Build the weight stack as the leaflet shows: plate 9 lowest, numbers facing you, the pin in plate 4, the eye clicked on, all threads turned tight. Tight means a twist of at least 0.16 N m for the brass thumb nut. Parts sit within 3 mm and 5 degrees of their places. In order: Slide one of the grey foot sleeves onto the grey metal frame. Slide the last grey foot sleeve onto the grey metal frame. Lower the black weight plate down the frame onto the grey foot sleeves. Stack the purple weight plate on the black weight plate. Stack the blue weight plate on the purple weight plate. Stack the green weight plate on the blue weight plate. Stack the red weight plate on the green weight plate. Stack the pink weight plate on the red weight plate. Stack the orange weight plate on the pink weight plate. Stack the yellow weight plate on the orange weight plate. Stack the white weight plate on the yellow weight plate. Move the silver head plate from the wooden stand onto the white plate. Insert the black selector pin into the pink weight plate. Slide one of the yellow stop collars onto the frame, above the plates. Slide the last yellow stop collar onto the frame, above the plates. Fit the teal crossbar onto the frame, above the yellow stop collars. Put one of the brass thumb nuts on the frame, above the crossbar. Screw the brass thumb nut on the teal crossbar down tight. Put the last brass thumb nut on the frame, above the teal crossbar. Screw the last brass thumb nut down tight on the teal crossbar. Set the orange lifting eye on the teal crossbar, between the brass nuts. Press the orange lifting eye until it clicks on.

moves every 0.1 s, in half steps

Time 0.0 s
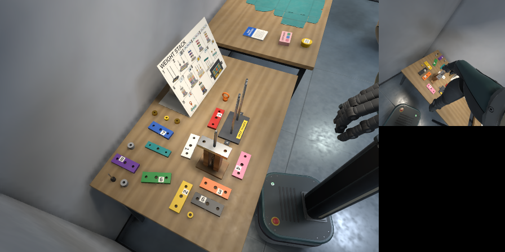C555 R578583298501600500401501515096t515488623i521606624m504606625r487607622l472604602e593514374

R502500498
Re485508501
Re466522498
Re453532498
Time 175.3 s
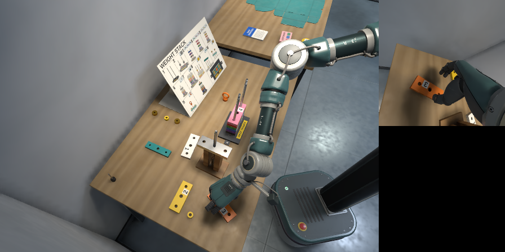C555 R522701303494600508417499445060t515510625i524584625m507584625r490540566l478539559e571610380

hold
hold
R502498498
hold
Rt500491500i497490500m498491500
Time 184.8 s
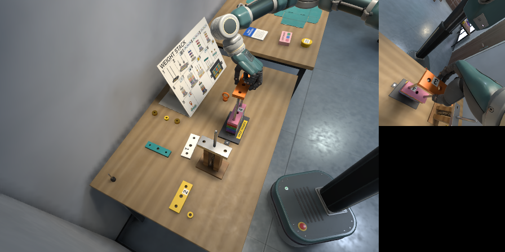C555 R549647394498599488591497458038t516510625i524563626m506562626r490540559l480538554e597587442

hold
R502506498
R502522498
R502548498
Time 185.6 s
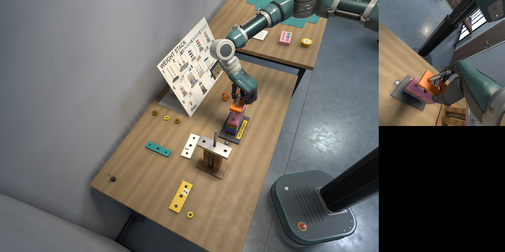C555 R549670394498599488591496458038t516510625i524563626m506562626r490540559l480538554e595594439

R504576499
R502564498
R502550498
R502532498
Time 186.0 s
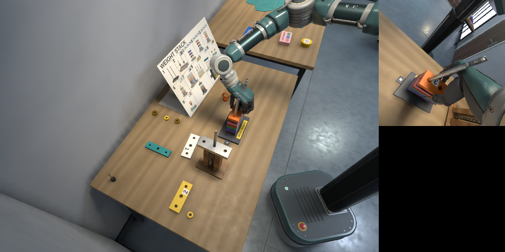C555 R550684394498599488591496458038t516510625i524563626m506562626r490540559l480538554e593601436

R502518498
R502504498
hold
hold
Rt499508499i500505500m500502499l500499500
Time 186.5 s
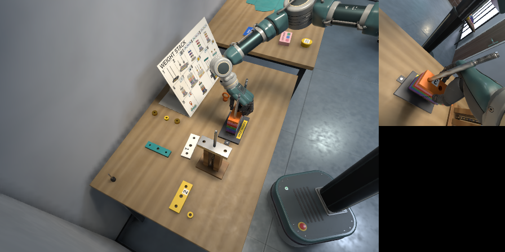C555 R550685394498599488591497458038t516510625i524563626m506563626r490540559l480538554e593602435

Rt499485499i500506500m501506499
Rt501485500i500506500m501506499
Rt501484499i501507500m501506499
R502502498t500493499i499504500m499506500
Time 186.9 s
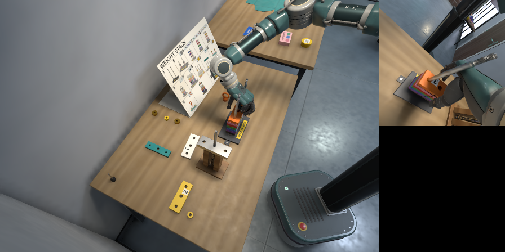C555 R550685394498599488591497458062t517494624i524572626m507571625r490540559l479538554e593602435

Rt499500499i498502499m498503500
Rt499504500
Rt499505500i498500499
Rt499504501i499500500m499500500
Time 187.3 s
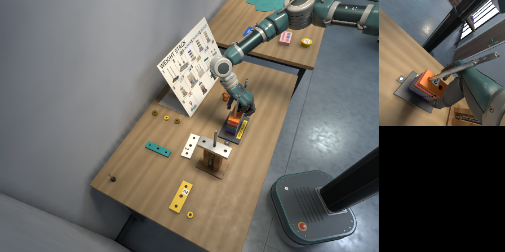C555 R550685394498599488591497458060t515498624i522573625m505573625r490540559l479538554e593602435

hold
hold
Rt500501500
hold
R502486498
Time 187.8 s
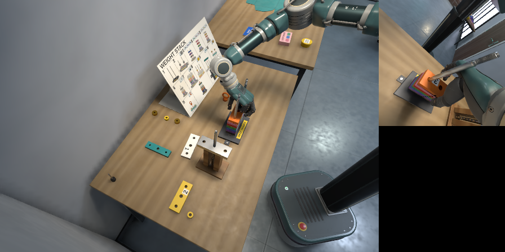C555 R550685394498599488591497458058t515500624i521573626m504573625r490540559l479538554e593602435

R502468498e503482507
R502440498e504470511
R502416498e511464517
R504394499e514462520
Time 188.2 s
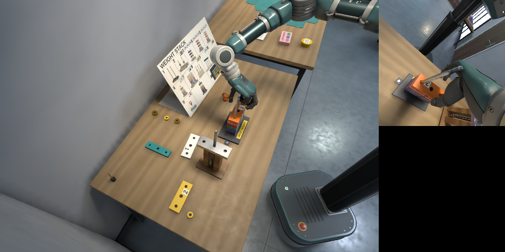C555 R549671394498599488591497458058t515500624i521573626m504573625r490540559l479538554e594596438

R504384499e513460517
R502388498
R503402497
R503422497
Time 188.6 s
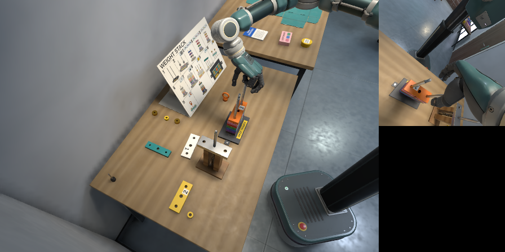C555 R550648394497599488591497458058t515500624i521573626m504573625r490540559l479538554e597588442

R502440498
R502460498
R503476497
R503488497
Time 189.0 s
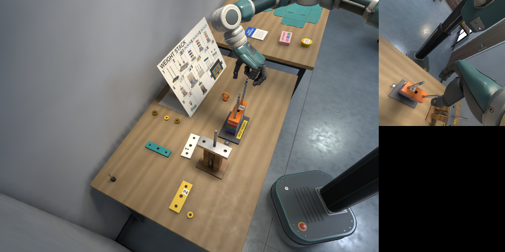C555 R549640394498599488591497458058t515500624i521573626m504573625r490540559l479538554e598586442

hold
hold
B500500501
B502497507
B506492519
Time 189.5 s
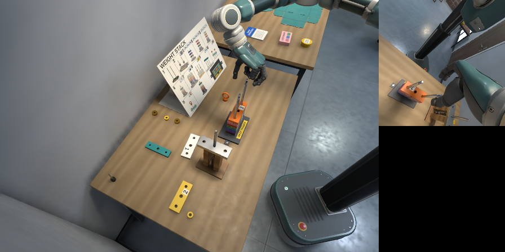C555 R549640393498599488591497459058t515500624i521573626m504573625r490540559l479538554e597586442

R500500500 B511486533
B516481546
B520477556
B523474564
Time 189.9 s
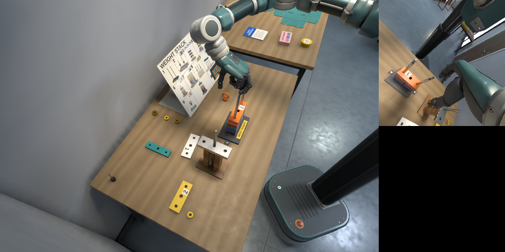C555 R533640382500599488596497473058t515500624i521573626m504573625r490540559l479538554e576586437

B524472570
B525471574
B526471575
B526471573
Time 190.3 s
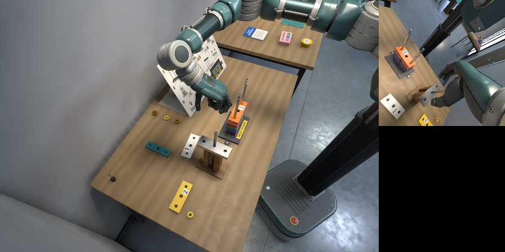C555 R513640359502599488600497495058t515500624i521573626m504573625r490540559l479538554e544586424

B524473568
B521476561
B518479553
B514483542
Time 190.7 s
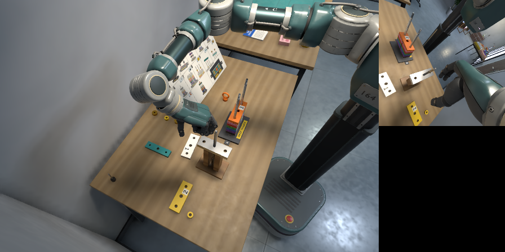C555 R502640338505599489599497513058t515500624i521573626m504573625r490540559l479538554e519586407

B510488530
B505494516
hold
hold
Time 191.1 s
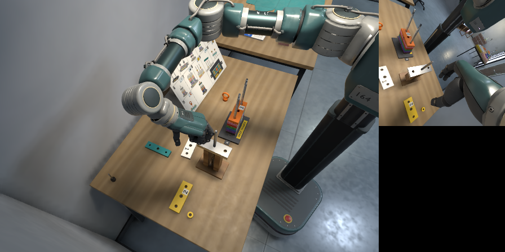C555 R500640333505599489598497517058t515500624i521573626m504573625r490540559l479538554e512586400

hold
hold
hold
hold
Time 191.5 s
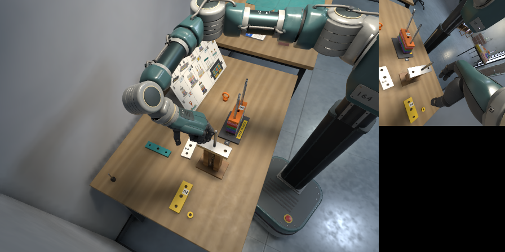C555 R500640333505599489598497517058t515500624i521573626m504573625r490540559l479538554e512586400

hold
hold
R501512496
R496530489500504500500
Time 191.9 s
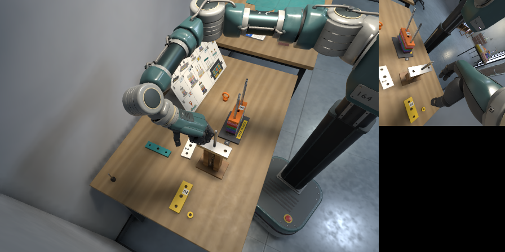C555 R499642333505599489599497517058t515500624i521573626m504573625r490540559l479538554e512586400

R490560479500512500500
R488586473502522500500
R483606466502534500500e496538470
R480616461502544502500e497542469
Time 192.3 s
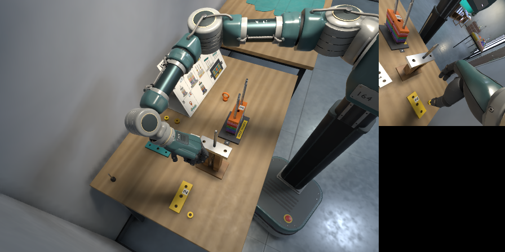C555 R495662326503599490600497497058t515500624i521573626m504573625r490540559l479538554e511593394

R480622461502548502500e498550463
R482620461502546500500e503556460
R484610464502542502500e505556460
R485598468500536502500e508554463
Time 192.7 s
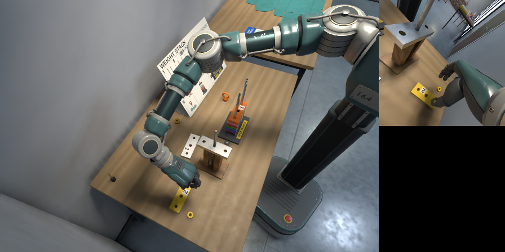C555 R491688318500600492594498465058t515500624i521573626m504573625r490540559l479538554e511604386

R487578475500526502500e509546461
R492560482500516502500e508538463
R496540489
R499524494
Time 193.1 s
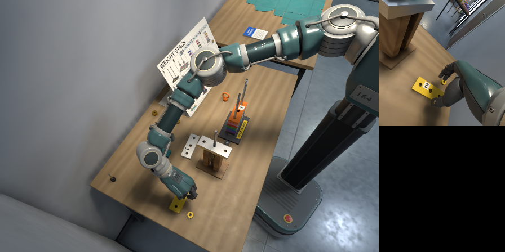C555 R489700315498600492590498455058t515500624i521573626m504573625r490540559l479538554e513612379

R501510496
hold
hold
hold
hold
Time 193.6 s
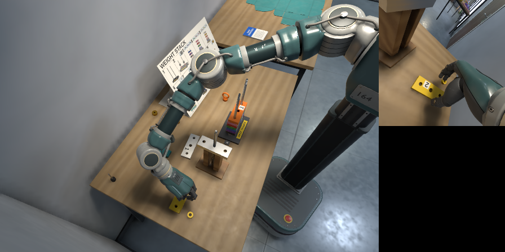C555 R489701314498600492590498456058t515500624i521573626m504573625r490540559l479538554e513613378

R502514498
R502532498
R504548499
R504554499
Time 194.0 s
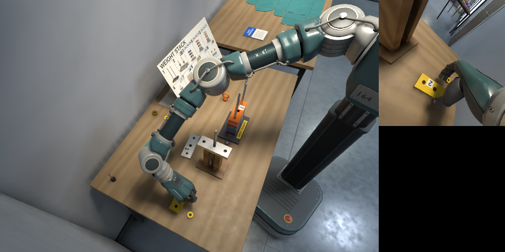C555 R489709314498600492590498456058t515500624i521573626m504573625r490540559l479538554e515617374

R504544499
R504528501
R503512503
hold
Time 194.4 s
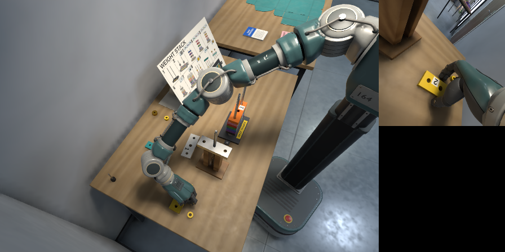C555 R489715314498600491590498456058t515500624i521573626m504573625r490540559l479538554e518623369

R504498499500500500500
hold
hold
Rt500503500i502497500m502498500r500500507l500501506
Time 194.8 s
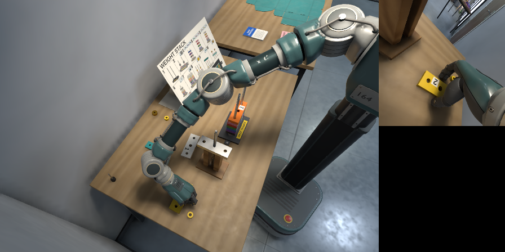C555 R489715314498600492590498456058t515500624i521572626m504573625r490540559l479538554e518623369

Rt500506500i502495500m502496500
Rt500506500i502495500m502496500
Rt500506500i501495500m501496500l500501501
Rt500506500i500494500m500496500
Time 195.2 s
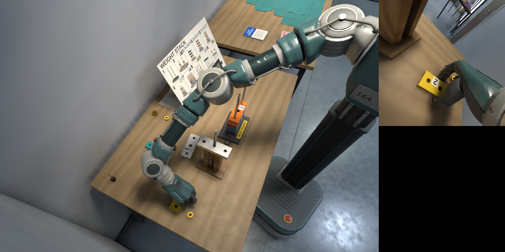C555 R489715314498600492590498456046t515506624i524566626m506568625r490540566l479539560e518623369

Rt500502500i500494500m500495500
Rt500501500i500494500m500495500
R504498501i500498499m500495500
Ri500499499m500495500
Rt500510500i499494499m500498499
